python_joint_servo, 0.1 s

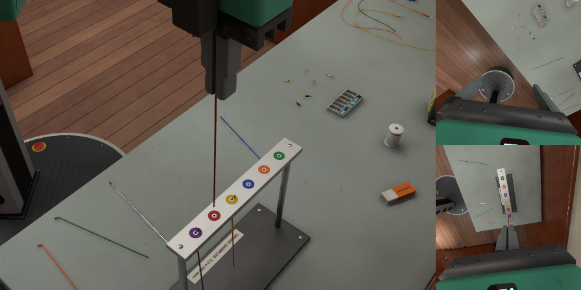R joints -24 124 27 66 119 -101 -56, 540 -637 410, 0 0 -100, 76 -65 -1, 3. L joints 101 4 -81 79 -81 102 -104, 571 -90 287, 0 0 -100, 0 -100 0, 110. Torso joints 620. Camera 540 -1020 718, 0 70 -72, 100 1 1
right.servo_j([-0.411, 2.160, 0.463, 1.158, 2.075, -1.761, -0.976])
right.gripper.move(0.003)
left.servo_j([1.759, 0.073, -1.405, 1.375, -1.420, 1.780, -1.807])
left.gripper.move(0.110)
torso.move(0.620)

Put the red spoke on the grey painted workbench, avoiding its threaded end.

right.servo_j([-0.350, 2.120, 0.456, 1.273, 2.083, -1.731, -0.842])
right.gripper.move(0.000)
left.servo_j([1.759, 0.074, -1.405, 1.377, -1.420, 1.781, -1.806])
